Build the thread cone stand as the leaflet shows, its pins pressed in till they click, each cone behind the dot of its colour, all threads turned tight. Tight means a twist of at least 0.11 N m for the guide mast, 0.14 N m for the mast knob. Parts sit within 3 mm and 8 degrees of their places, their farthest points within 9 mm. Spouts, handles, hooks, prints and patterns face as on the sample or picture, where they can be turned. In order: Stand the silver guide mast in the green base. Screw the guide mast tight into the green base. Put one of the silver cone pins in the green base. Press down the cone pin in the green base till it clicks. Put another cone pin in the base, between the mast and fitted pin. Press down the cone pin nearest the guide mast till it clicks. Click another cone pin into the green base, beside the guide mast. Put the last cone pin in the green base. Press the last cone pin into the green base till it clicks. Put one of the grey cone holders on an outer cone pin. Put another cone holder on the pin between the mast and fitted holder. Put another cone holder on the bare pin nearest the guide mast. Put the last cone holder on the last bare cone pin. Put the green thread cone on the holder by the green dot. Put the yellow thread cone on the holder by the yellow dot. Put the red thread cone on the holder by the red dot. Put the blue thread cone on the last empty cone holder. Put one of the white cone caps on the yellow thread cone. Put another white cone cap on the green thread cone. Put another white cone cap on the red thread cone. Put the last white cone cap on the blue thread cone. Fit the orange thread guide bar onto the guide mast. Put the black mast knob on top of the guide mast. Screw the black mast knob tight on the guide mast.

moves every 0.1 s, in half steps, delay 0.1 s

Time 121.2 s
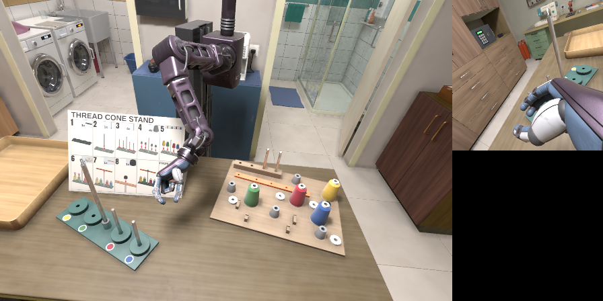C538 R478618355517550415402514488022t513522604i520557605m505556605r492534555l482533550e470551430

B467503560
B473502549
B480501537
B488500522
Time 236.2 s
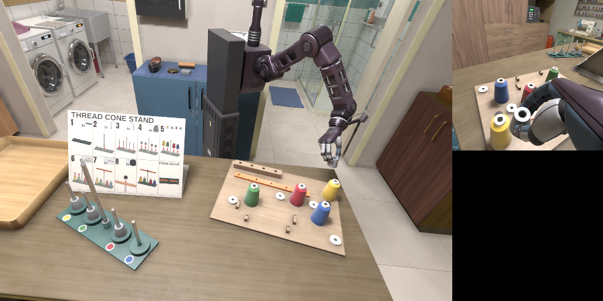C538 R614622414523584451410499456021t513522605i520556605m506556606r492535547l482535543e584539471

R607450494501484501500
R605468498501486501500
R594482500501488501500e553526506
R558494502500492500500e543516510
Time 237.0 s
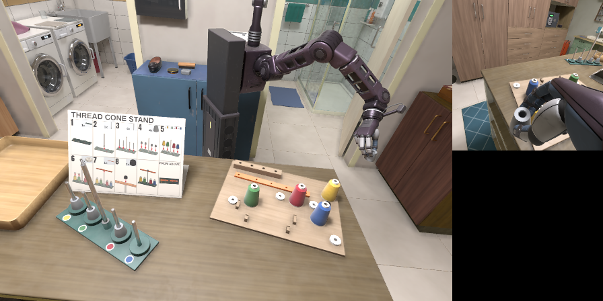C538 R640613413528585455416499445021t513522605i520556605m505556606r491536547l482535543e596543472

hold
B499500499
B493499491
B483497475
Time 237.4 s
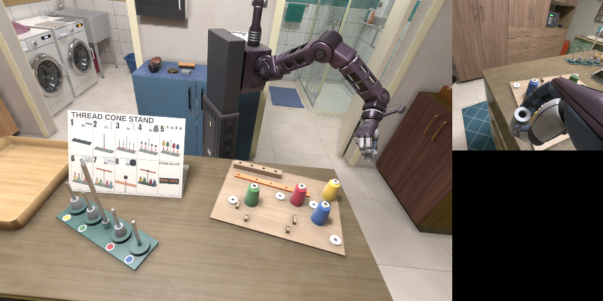C538 R640613413528585455416499445021t513522605i520556605m505556606r491536547l482535543e595543472

B471495458
R489500494 B460494444
B453494436
B451493434
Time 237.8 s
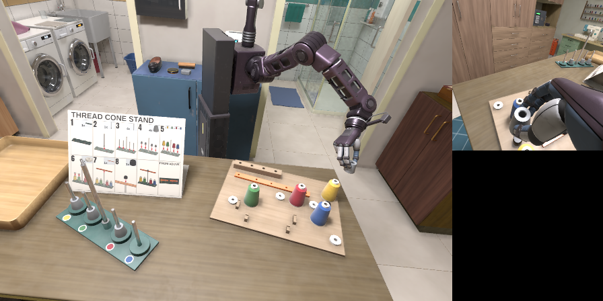C538 R608613393521585452410498457021t513522605i520556605m505556606r491536547l482535543e576543460

B453492436
B459492444
B467494455
B479497470
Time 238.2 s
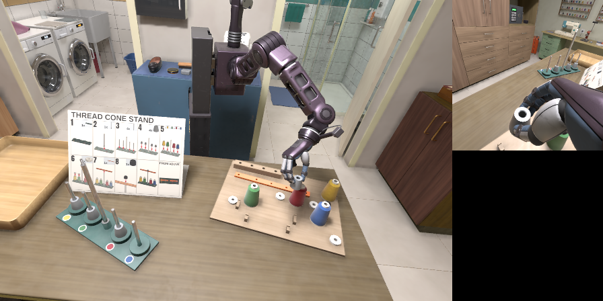C538 R560613372513585449403499474021t513522605i520556605m505556606r491536547l482535543e538544442

B491499485
B494498488
B487493477
B475487459
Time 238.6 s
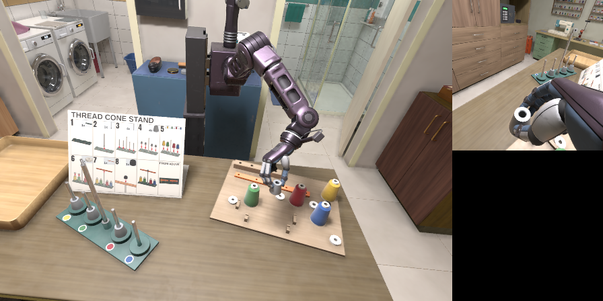C538 R547612368509585448402498479021t513522605i520556605m505556606r491536547l482535543e526545437

B466482445
B459478434
B457476430
B459477433
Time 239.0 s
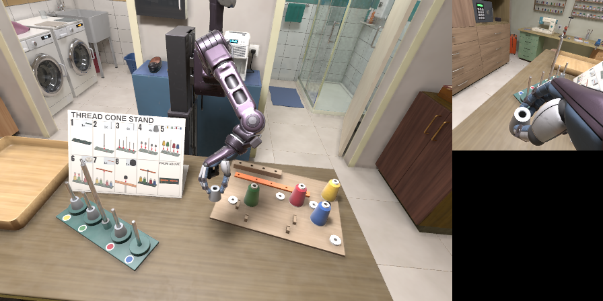C538 R498611355501584446400499496021t513522605i520556605m505556606r491536547l482535543e498547425

B464480440
B471486452
R503494500 B480491468
B490496484
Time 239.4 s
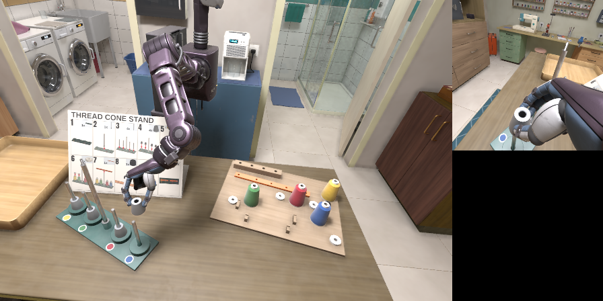C538 R454613347492585448401499513021t513522605i520556605m505556606r491536547l482535543e463548417

hold
hold
R506502492
hold
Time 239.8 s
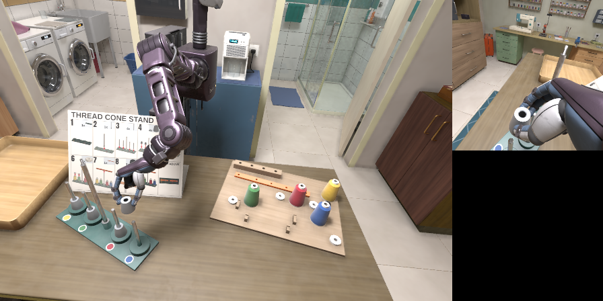C538 R452613347491585448401498514021t513522605i520556605m505556606r491536547l482535543e457549416

hold
hold
hold
R505500488
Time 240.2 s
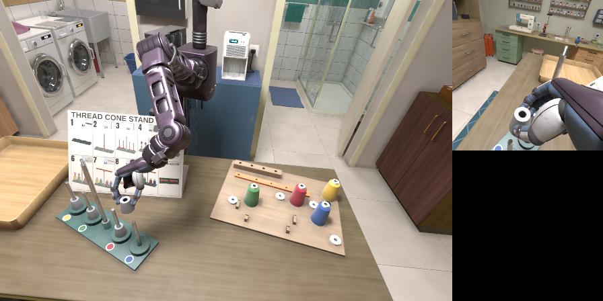C538 R451613347491585448401499514021t513522605i520556605m505556606r491536547l482535543e457549416

R508498482503496500500
R513508478503494500500
R514522480
R512538484500496500500
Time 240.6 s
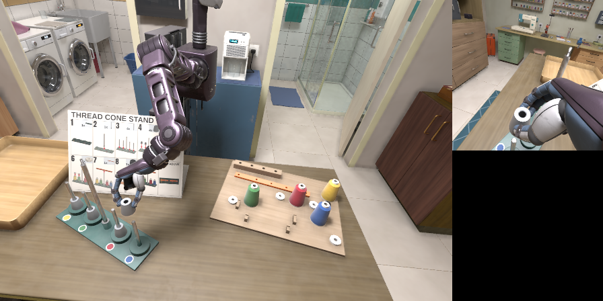C538 R452613345492585448401498512021t513522605i520556605m505556606r491536547l482535543e457550416

R509544486
R505532490
hold
R503504492
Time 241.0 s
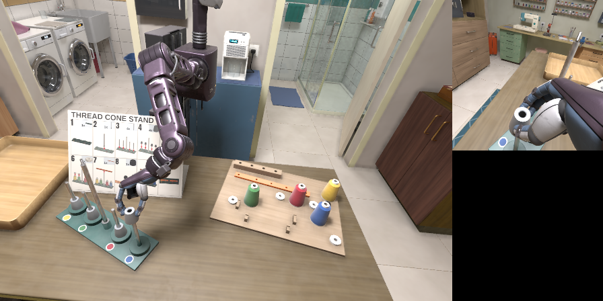C538 R453620344493585448401498511021t513522605i520556605m505556606r491536547l482535543e458554413

R503504492501498499500
hold
hold
R505504490
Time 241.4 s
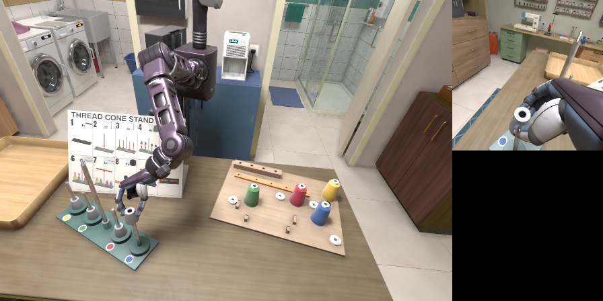C538 R453620344494586449401499510021t513522605i520556605m505556606r491536547l482535543e458554414

R505508490503500500500
R505512490
R505514490504500502500
R505514490
